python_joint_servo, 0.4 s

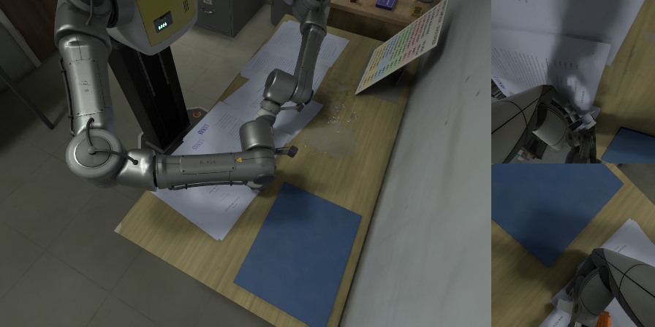R joints 56 54 -61 87 -101 80 -60, 590 -181 11, -13 65 -75, 15 -73 -67, 0, tips 22 47 87, 19 48 133, 7 46 79, -11 43 71. L joints 65 29 -82 87 -86 26 18, 561 -166 38, 51 -83 -20, 58 17 80, 19, tips 15 -31 135, 25 -65 135, 6 -66 135, -11 -47 60. Torso joints 639. Base. Camera 780 -577 761, -29 44 -85, 83 55 0
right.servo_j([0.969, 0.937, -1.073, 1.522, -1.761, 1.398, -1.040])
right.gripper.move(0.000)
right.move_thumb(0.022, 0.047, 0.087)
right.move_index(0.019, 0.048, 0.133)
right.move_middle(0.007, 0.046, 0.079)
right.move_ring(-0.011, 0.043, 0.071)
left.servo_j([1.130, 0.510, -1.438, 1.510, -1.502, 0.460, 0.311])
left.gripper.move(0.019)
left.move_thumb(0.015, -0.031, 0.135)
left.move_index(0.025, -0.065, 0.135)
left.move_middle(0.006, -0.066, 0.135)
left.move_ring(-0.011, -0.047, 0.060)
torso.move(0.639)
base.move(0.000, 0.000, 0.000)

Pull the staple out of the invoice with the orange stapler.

right.servo_j([0.961, 0.937, -1.073, 1.519, -1.757, 1.392, -1.047])
right.move_thumb(0.022, 0.048, 0.086)
right.move_index(0.017, 0.057, 0.136)
right.move_middle(0.007, 0.049, 0.083)
left.servo_j([1.139, 0.519, -1.433, 1.515, -1.495, 0.468, 0.317])
left.gripper.move(0.003)
left.move_thumb(0.018, -0.059, 0.125)
left.move_index(0.024, -0.052, 0.131)
left.move_middle(0.006, -0.054, 0.129)
